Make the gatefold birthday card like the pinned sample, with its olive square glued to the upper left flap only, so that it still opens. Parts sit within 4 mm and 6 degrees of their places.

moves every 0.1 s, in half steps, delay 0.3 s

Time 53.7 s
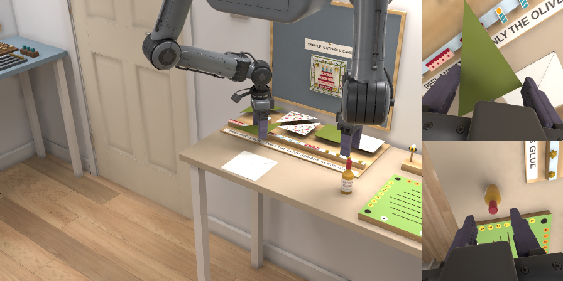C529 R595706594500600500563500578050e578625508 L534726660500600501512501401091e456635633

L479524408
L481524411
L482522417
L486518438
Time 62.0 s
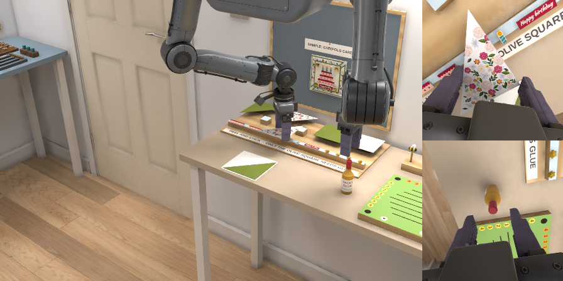C529 R595706594500600500563500578050e578625508 L550725654500600500512500401082e467640634

L438524425e455480504
L441526426e465482508
L444526436e473484509
L456520452e482490504
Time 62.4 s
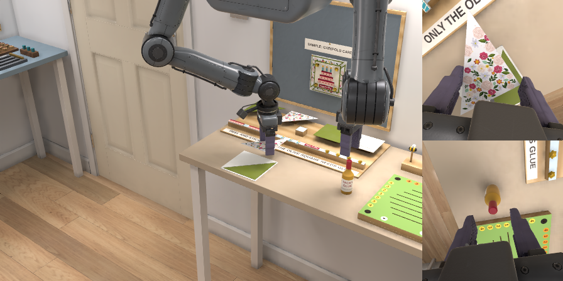C529 R595706594500600500563500578050e578625508 L536729636500600500512500401082e454634636

L472512470e489494502
L488506484e496498500
hold
hold
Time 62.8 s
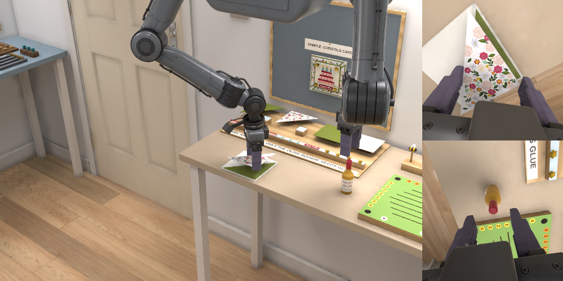C529 R595706594500600500563500578050e578625508 L526734625500600500512500401082e450632637

hold
L500510500
L500522500498498501500
L500526500
L500524500
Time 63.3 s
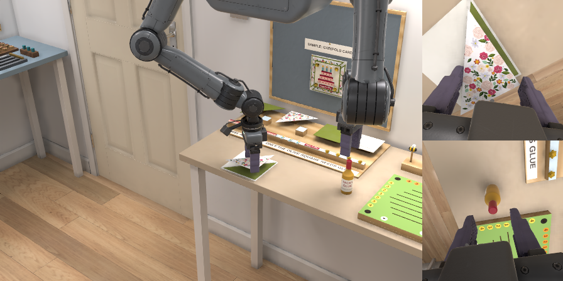C529 R595706594500600500563500578050e578625508 L526734625500600500512500401082e450632637

L500520500
L500514500502500499512
L501506502
hold
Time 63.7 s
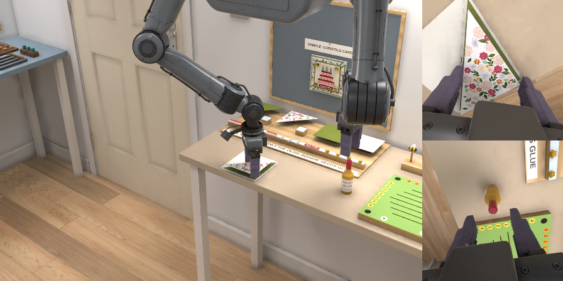C529 R595706594500600500563500578050e578625508 L525740624500600500513500401082e452633635

hold
hold
hold
L499500498
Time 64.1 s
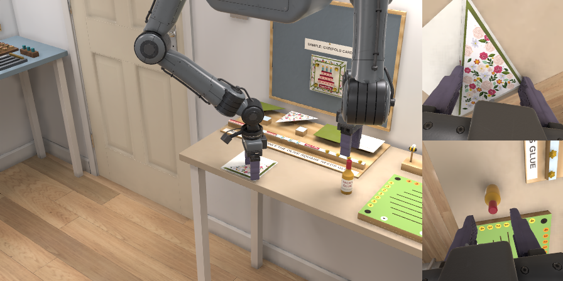C529 R595706594500600500563500578050e578625508 L526741625500600500513500401086e453634635

L501496490
L503492482
L504494472
L503502467
L503510477
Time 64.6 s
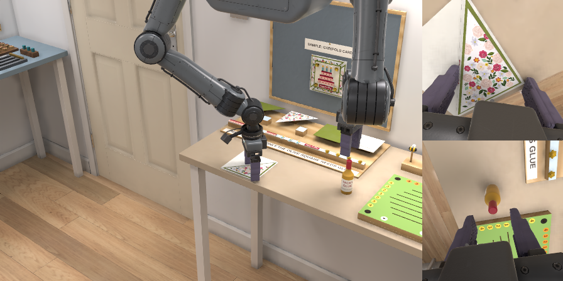C529 R595706594500600500563500578050e578625508 L525741624500600500513500401094e452633635

L502512492
L500508500
L499502498
L499488498498500501500
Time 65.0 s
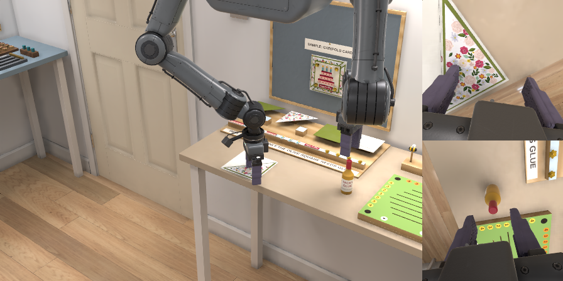C529 R595706594500600500563500578050e578625508 L526741618500600500513500401094e454634634

L501470502
L509448511
L522436524
L545454547
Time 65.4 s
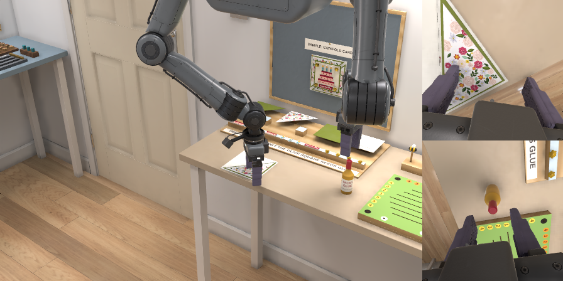C529 R596706594500600500563500578050e578626508 L526740618500600500513500401094e454634634

L569478570
L580492580500502500500
L578496581
L578498581
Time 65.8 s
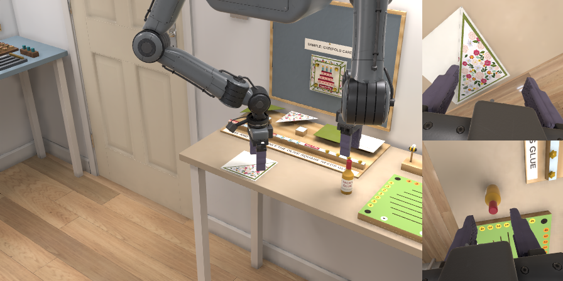C529 R595706594500600500563500578050e578625508 L533729626500600500513500401094e455635636

L579498583
L578498581
L578498581500502500500
L578498581
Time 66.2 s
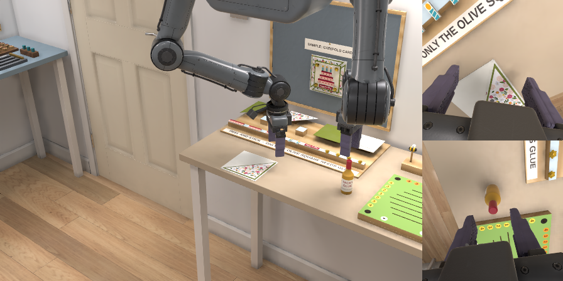C529 R595706594500600500563500578050e578625508 L551728644500600500512500401094e470640634

L578496581
L574496579
L568498573
L551498553
